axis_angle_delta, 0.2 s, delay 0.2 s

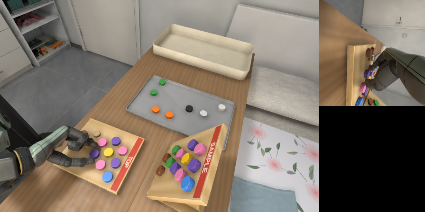R 492 45 46, 74 36 -58, -45 89 -2, 22, tips 19 28 149, 20 84 151, 8 54 79, -14 50 71. Base. Camera 768 -104 574, -21 61 -76, 92 39 5

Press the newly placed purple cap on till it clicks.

position: 0.9 -2.5 0.9; rotation: -0.90 -0.43 0.00 6.3; gripper: 2.1; thumb: 0.0 0.0 0.0; index: 0.0 0.0 -0.1; middle: 0.0 -0.2 0.9; ring: 0.0 -0.2 0.8
base: 0.0 0.0 0.0
